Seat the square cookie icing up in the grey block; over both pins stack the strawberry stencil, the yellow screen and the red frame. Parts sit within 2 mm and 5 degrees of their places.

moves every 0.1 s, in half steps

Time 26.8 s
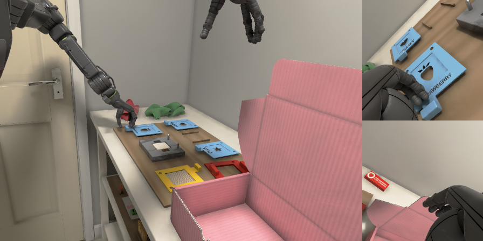C519 R523501376500600500599500516081t513490603i518589604m503590605r489590602l476588586e473452300 L449594487499600500411499454031t513483604i518439605m503438605r489438602l477437592e378494482

L497510497
hold
L499502499
hold
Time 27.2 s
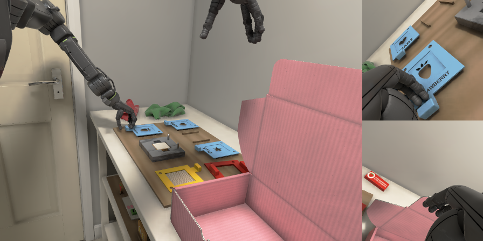C519 R523501376500600500599500516081t513490603i518589604m503590605r489590602l476588586e473452300 L449595487499600500411500454031t513483604i518439605m503438605r489438602l477437592e379495482

hold
hold
Lt501491501i501504501m500504501
Lt501487499i501509498m500507499
Lt502485498i501509498m500507498
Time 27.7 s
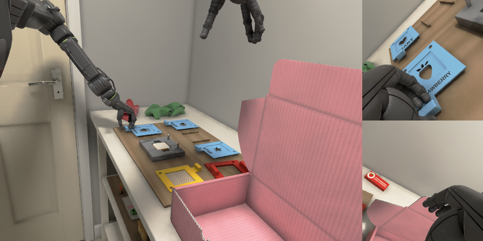C519 R523501375500600500599500516081t513490603i518589604m503590605r489590602l476588586e473452300 L449595487499600500411500454016t513473605i519445605m503443605r489438602l477437592e379495482

Lt502484497i501509498m500508498
Lt502486496i500508497m500507498
Lt502484495i499508497m500506498
Lt501483493m500507497
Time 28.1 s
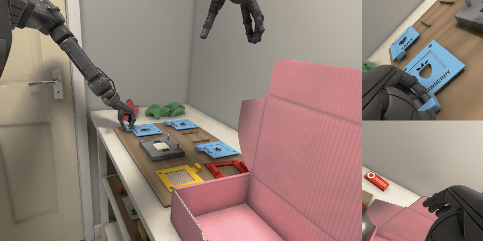C519 R523501376500600500599500516081t513490603i518589604m503590605r489590602l476588586e473452300 L449595487499600500411499454007t514467604i519447604m503447604r489438602l477437592e379495482

hold
Lt500482493
Lt500483493
Li499509497
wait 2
L499490496
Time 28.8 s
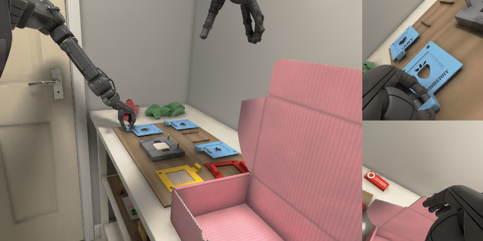C519 R523501376500600500599500516081t513490603i518589604m503590605r489590602l476588586e473452300 L449595487499600500411499454007t514467604i519447604m502447604r489438602l477437592e379495482

L499480496
L502458490
L505442482
L515434460500502497500e472486496
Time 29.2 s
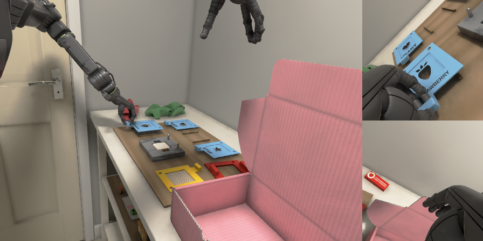C519 R523501376500600500599500516081t513490603i518589604m503590605r489590602l476588586e473452300 L449588485499600500411500454007t514466604i519447604m502447604r489438602l477437592e376492481

L526438436
L541456409500504497500
L551474386500504500500
L559488371500504500500
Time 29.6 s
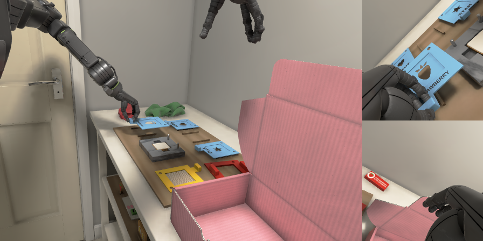C519 R523501375500600500599500516081t513490603i518589604m503590605r489590602l476588586e473452300 L457581469500600500411500455007t514466604i519447604m502447604r489438602l477437592e377493482

L560494367500504500500
L555498377500504497500e596540505
L546498393500504497500
L534502418
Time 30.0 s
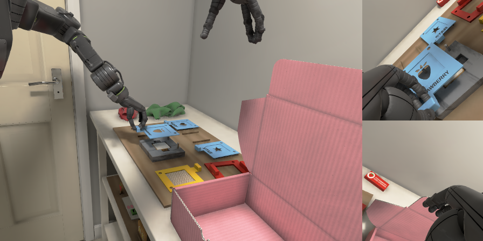C519 R524501376500600500599500516081t513490603i518589604m503590605r489590602l476588586e473452300 L466581449501600501410501457007t514466604i519447604m502447604r489438602l477437592e392500482

L523506442500504500500
L512512465
R497498497 L504516483
hold
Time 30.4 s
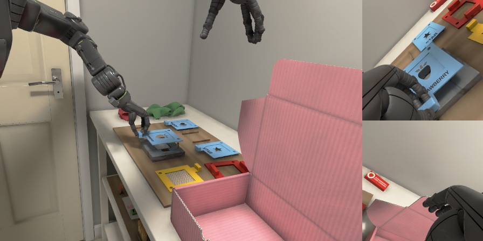C519 R523501375500600500599500516081t513490603i518589604m503590605r489590602l476588586e473452300 L469584443501600501409501459007t514466604i519447604m502447604r489438602l477437592e400504481

L499506499
hold
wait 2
L497500497499498499500
L496504498497498497500
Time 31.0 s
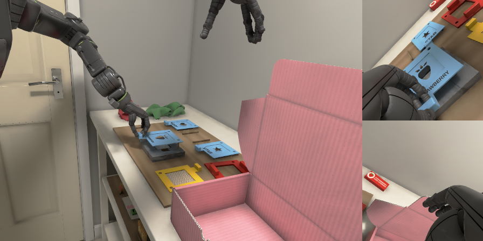C519 R524501375500600500599500516081t513490603i518589604m503590605r489590602l476588586e473452300 L469584443501600500409501458007t514466604i519447604m502447604r489438602l477437592e400504481

L497506500
L497506500499500496500
L497506500
L496508498
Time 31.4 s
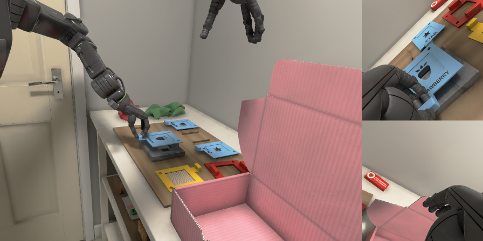C519 R524501375500600500599500516081t513490603i518589604m503590605r489590602l476588586e473452300 L468586444503600499409502458007t514466604i519447604m502447604r489438602l477437592e400504481

L499510499
L499510499
L499510499
L497510497
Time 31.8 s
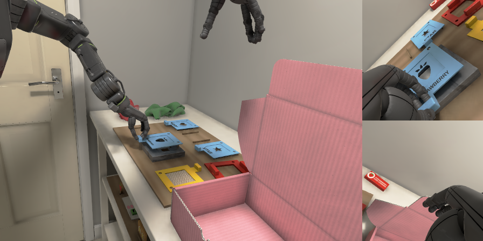C519 R524501375500600500599500516081t513490603i518589604m503590605r489590602l476588586e473452300 L468588444503600499409502458007t514466604i519447604m502447604r489438602l477437592e400505481

L497510497
L497510497
L499510499
L499510499
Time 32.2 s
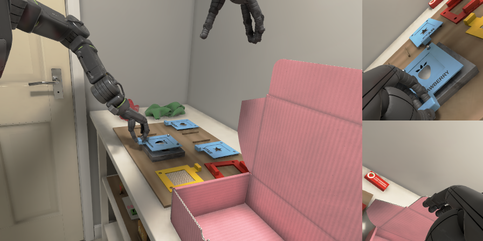C519 R523501375500600500599500516081t513490603i518589604m503590605r489590602l476588586e473452300 L468590444503600499409502458007t514466604i519447604m502447604r489438602l477437592e401506481

L499510499
L497510497
L497508497
hold
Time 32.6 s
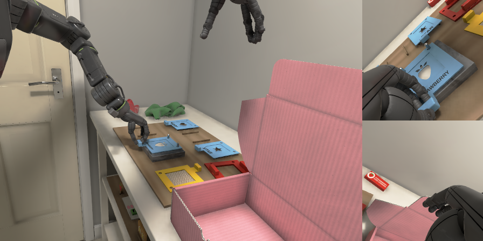C519 R524501375500600500599500516081t513490603i518589604m503590605r489590602l476588586e473452300 L468592444503600499409502458007t514466604i519447604m502447604r489438602l477437592e402507481

hold
hold
L500496497t500487495i499507498m500505498
L500494497t500496498i500502499m500502499
L499488499t500501500i500499500m500499500r500499500l500499500
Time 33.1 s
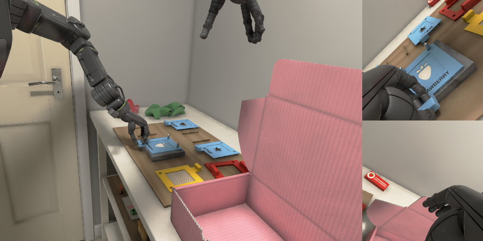C519 R524501375500600500599500516081t513490603i518589604m503590605r489590602l476588586e473452300 L468592444503600499409502458008t514467604i519446604m502447604r489438602l477437592e402507480

L499482499t500501500i500499500m500499500r500498500l500498500
L503466494t500502500i500498500m500498500r500497500l500497500
L513454491t500502500i500498500m500498500r500497500l500497500
L534452480t500507500i500494500m500495500r500495500l500494500
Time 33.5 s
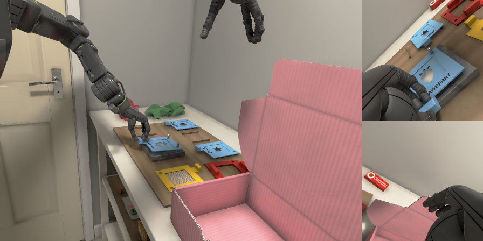C519 R523501375500600500599500516081t513490603i518589604m503590605r489590602l476588586e473452300 L469587443503600499409502458012t514469604i519444604m502445604r489435602l476434592e401505481

L555462469t499512501i500492501m501493501r500495500l501496500e551498491
L580476454501498501500t499511500i499494501m501495501r500498500l500497500
L602488445i499498501m501498501r500501500l500501500
L618496436501496501500t500504500i499501500r500503500l500502500
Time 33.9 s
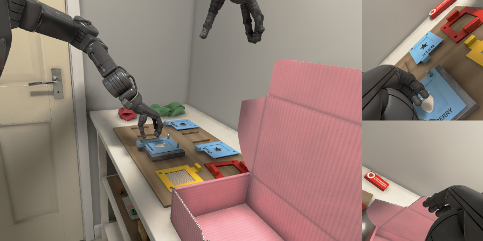C519 R523501375500600500599500516081t513490603i518589604m503590605r489590602l476588586e473451300 L482582437502600499410502457031t513481604i518436605m503438605r489431602l477430592e413507478

L624498434500496503500t500502500i499502500r500504500l500504500
L624498431r500504500l500503500e619522432
L622500432501498501500r500504500l500504500e613518425
L611510437l500503500e599520421
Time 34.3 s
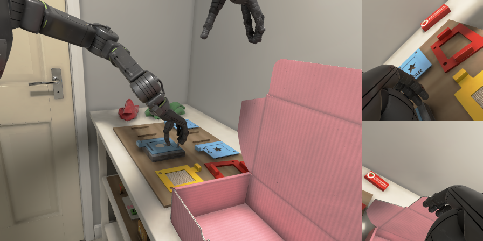C519 R524501375500600500599500516081t513490603i518589604m503590605r489590602l476588586e473451300 L503583426500600499410500456032t513483604i517438605m503439605r489436602l477434592e433511467

L595524446501498499500e582524423
L571538460500498500500
L548548473
L525544486
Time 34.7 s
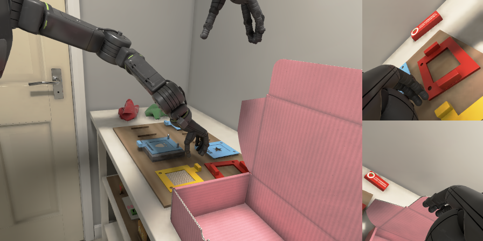C519 R524501375500600500599500516081t513490603i518589604m503590605r489590602l476588586e473451300 L518588418499600500411499455032t513483604i517438605m503439605r489437602l477436592e445515456

L509532495
L499518499
hold
hold
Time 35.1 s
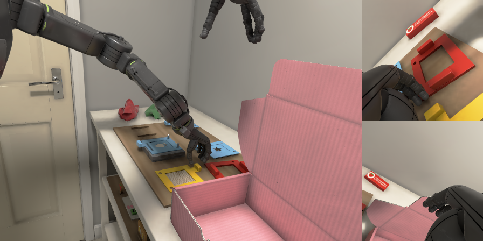C519 R523501375500600500599500516081t513490603i518589604m503590605r489590602l476588586e473451300 L519593417500600500411500455032t513483604i517438605m503439605r489437602l477436592e446518453

L499498499
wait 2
L499502499
L497506500
L497508500501498499500
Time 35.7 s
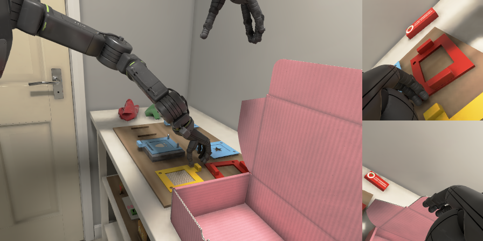C519 R524501375500600500599500516081t513490603i518589604m503590605r489590602l476588586e473451300 L519593417500600500411500455032t513483604i517438605m503439605r489437602l477436592e446518453

L497510500
L499512499
L497512497
L497512497
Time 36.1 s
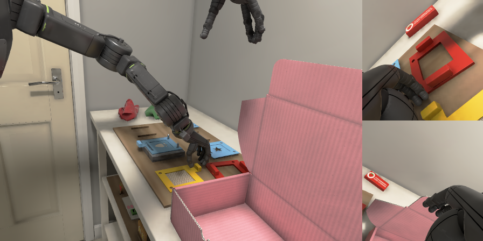C519 R524501375500600500599500516081t513490603i518589604m503590605r489590602l476588586e473451300 L519596417500600500411500454032t513483604i517438605m503439605r489437602l477436592e446519452

L497510497
L499508499
hold
hold
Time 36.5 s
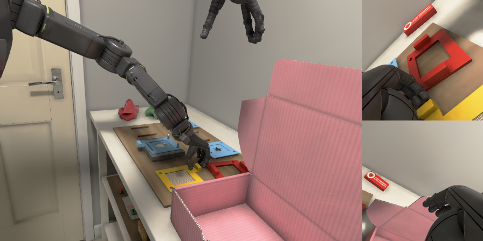C519 R524501375500600500599500516081t513490603i518589604m503590605r489590602l476588586e473451300 L519597417500600500411500454032t513483604i517438605m503439605r489437602l477436592e446520452

hold
Lt500494500i500506500m500506500
Lt500488500i501505500m500507499
Lt501485499i501510498m500508498
Lt502485497i501510497m500508497
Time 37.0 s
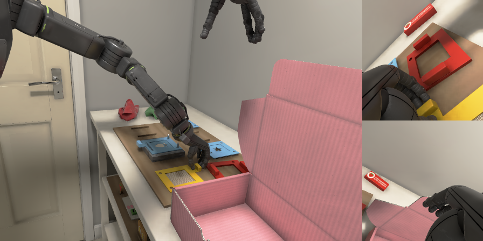C519 R524501375500600500599500516081t513490603i518589604m503590605r489590602l476588586e473451300 L519597417500600500411500454015t513472604i518445605m503445605r489437602l477436592e446520452

Lt503484496i500510497m500508498
Lt503483495i499509497m500507498
Lt502481493i499509496m500508497
Lt501480492
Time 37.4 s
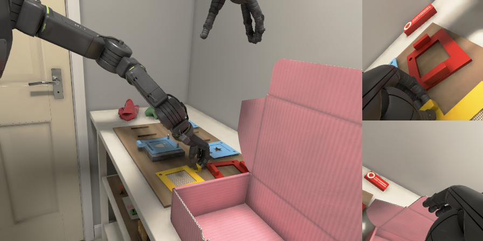C519 R524501375500600500599500516081t513490603i518589604m503590605r489590602l476588586e473451300 L519597417500600500411500454007t515468604i519448604m503449604r489437602l477436592e446520452

hold
hold
L499490499
L499482499
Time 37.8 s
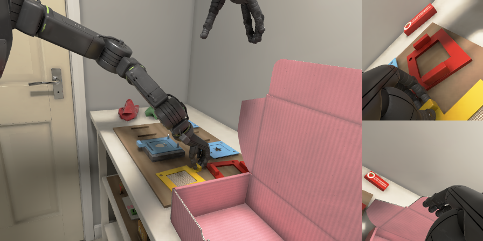C519 R524501375500600500599500516081t513490603i518589604m503590605r489590602l476588586e473451300 L519597417500600500411500454006t515467604i519447604m502449604r489437602l477436592e446520452

L497466500
L497450500e504470513
L497432497
L499422499
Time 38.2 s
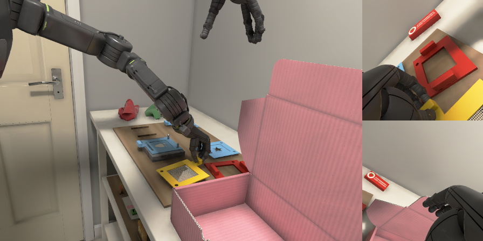C519 R524501375500600500599500516081t513490603i518589604m503590605r489590602l476588586e473451300 L519590417501600500411501454006t515467604i519448604m502449604r489438602l477436592e446516454

L499424499
L499432499
L497450500
L497466497
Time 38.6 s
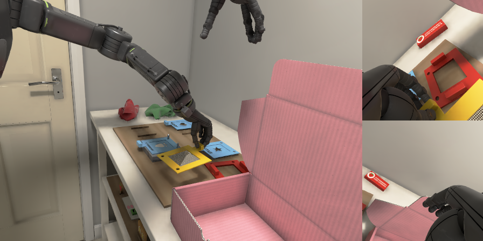C519 R524501375500600500599500516081t513490603i518589604m503590605r489590602l476588586e473451300 L519578417501600500411501454006t515467604i519448603m502449604r489438602l477436592e445511457

hold
L499492499
hold
hold
hold
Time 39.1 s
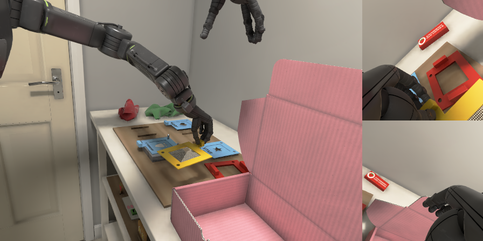C519 R524501375500600500599500516081t513490603i518589604m503590605r489590602l476588586e473451300 L519576417500600500411500454006t515467604i519448603m502449604r489438602l477436592e445510457

hold
L496498498
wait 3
B499504497
B496514488
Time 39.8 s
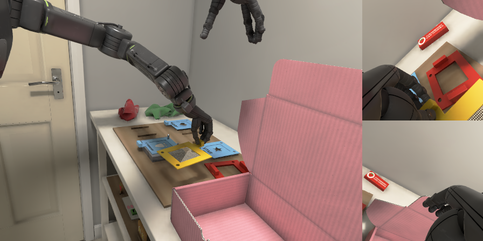C519 R524501375500600500599500515081t513490603i518589604m503590605r489590602l476588586e473451300 L519576417500600500411501454006t515467604i519448603m502449604r489438602l477436592e445510458

B492528476
B488540466
B486549459
B485552457
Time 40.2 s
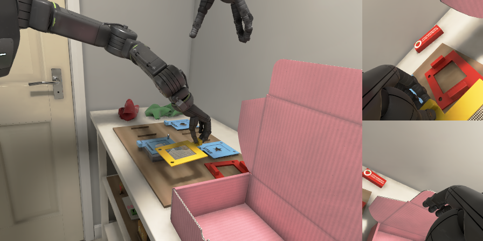C519 R517501377500600500600500505081t513490603i518589604m503590605r489590602l476588586e461451307 L517576420501600500407501464006t515467604i519448603m502449604r489438602l477436592e448510466

B486549459
B488541465
B492528475
B496513488
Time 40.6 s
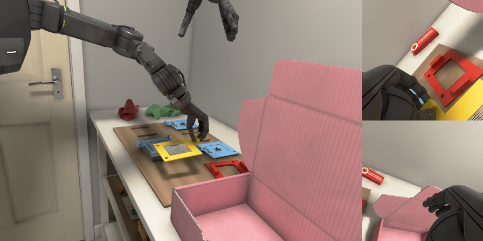C519 R513501381500600499600500496081t513490603i518589604m503590605r489590602l476588586e449452315 L516576423500600500404500472006t515467604i519448603m502449604r489438602l477436592e452510475

L499498492
hold
L497498498
hold
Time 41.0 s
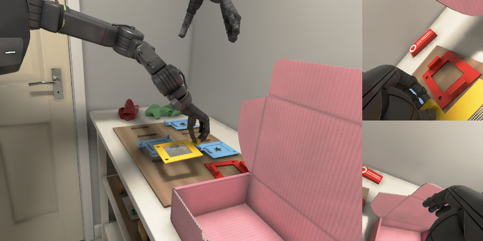C519 R513501378500600500600500496081t513490603i518589604m503590605r489590602l476588586e448451315 L517576421500600500404501473006t515467604i519448603m502449604r489438602l477436592e452510475

hold
hold
hold
hold
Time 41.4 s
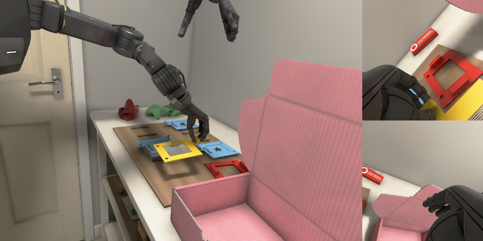C519 R513501380500600500600500496081t513490603i518589604m503590605r489590602l476588586e448451316 L517576422500600500404500472006t515467604i519448603m502449604r489438602l477436592e452510476

L495498496500506500500
L490498500500514500500
L484500505500528500500
L478500506500542500500
